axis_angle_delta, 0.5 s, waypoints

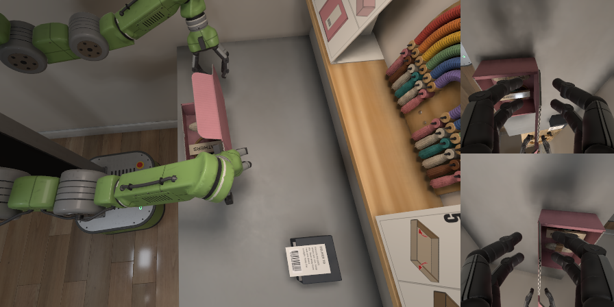R 664 -155 172, 18 41 -90, -98 -1 -20, 44, tips 18 -30 146, 18 30 147, -18 30 147, -18 -30 147. L 659 153 172, 18 -40 -90, 98 1 19, 44, tips 19 30 147, 18 -30 147, -18 -30 147, -18 30 147. Base. Camera 651 -367 799, 3 35 -94, 99 -15 -2

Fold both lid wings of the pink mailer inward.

right position: 2.2 0.0 0.0; rotation: 0.16 0.34 -0.93 0.5; gripper: 4.4; thumb: 0.0 0.0 0.0; index: 0.0 0.1 0.0; middle: 0.0 0.0 0.0; ring: 0.0 0.0 0.0
left position: 2.3 0.1 0.1; index: 0.0 0.0 0.0; middle: 0.0 0.0 0.0; ring: 0.0 0.0 0.0
base: -1.9 -0.3 0.3
